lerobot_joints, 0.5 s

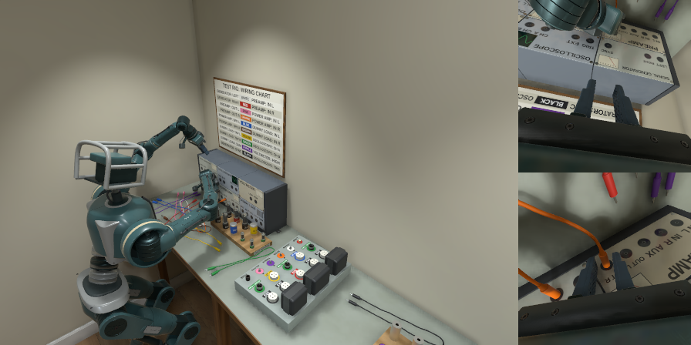R joints 88 -11 -84 54 71 -63 72, 581 189 865, 41 37 -83, -1 91 41, 25. L joints 115 35 -73 81 84 -103 46, 552 197 1134, 50 -1 -87, -1 100 -2, 28. Torso joints 252. Base. Camera -210 -1213 1779, 56 70 -44, 77 -63 -2
{"right_j1.pos": 87.9, "right_j2.pos": -10.9, "right_j3.pos": -83.7, "right_j4.pos": 54.1, "right_j5.pos": 70.8, "right_j6.pos": -63.3, "right_j7.pos": 72.3, "right_grip.pos": 22, "left_j1.pos": 115.2, "left_j2.pos": 34.8, "left_j3.pos": -73.2, "left_j4.pos": 80.6, "left_j5.pos": 84.0, "left_j6.pos": -102.7, "left_j7.pos": 45.7, "left_grip.pos": 25, "t1.pos": 252.2, "forward.pos": 0.0, "left.pos": 0.0, "turn_left.pos": 0.0}

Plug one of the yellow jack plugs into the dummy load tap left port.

{"right_j1.pos": 89.4, "right_j2.pos": -8.6, "right_j3.pos": -82.5, "right_j4.pos": 59.3, "right_j5.pos": 71.6, "right_j6.pos": -66.5, "right_j7.pos": 74.5, "right_grip.pos": 22, "left_j1.pos": 115.2, "left_j2.pos": 34.8, "left_j3.pos": -73.2, "left_j4.pos": 80.6, "left_j5.pos": 84.0, "left_j6.pos": -102.7, "left_j7.pos": 45.7, "left_grip.pos": 25, "t1.pos": 252.2, "forward.pos": -0.2, "left.pos": -0.1, "turn_left.pos": 0.0}
